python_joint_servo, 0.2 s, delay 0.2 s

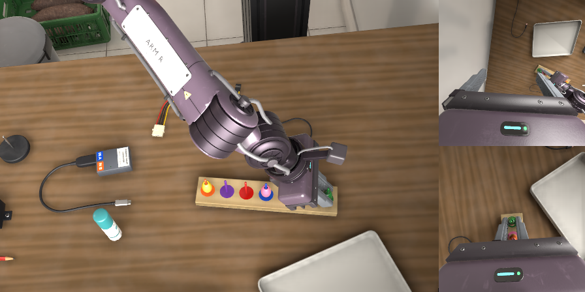R joints 34 30 -50 68 -55 -17 24, 533 -103 37, 17 47 -86, 94 -34 0, 17. L joints 48 -16 5 62 -37 -115 43, 627 76 291, 0 0 -100, 0 -100 0, 110. Torso joints 786. Camera 852 -297 873, -48 4 -87, 23 97 -8
right.servo_j([0.591, 0.518, -0.864, 1.183, -0.958, -0.289, 0.427])
right.gripper.move(0.017)
left.servo_j([0.846, -0.285, 0.095, 1.085, -0.642, -2.015, 0.746])
left.gripper.move(0.110)
torso.move(0.786)

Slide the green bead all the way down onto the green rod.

right.servo_j([0.592, 0.518, -0.865, 1.183, -0.959, -0.292, 0.429])
right.gripper.move(0.036)
left.servo_j([0.846, -0.285, 0.095, 1.086, -0.642, -2.016, 0.746])
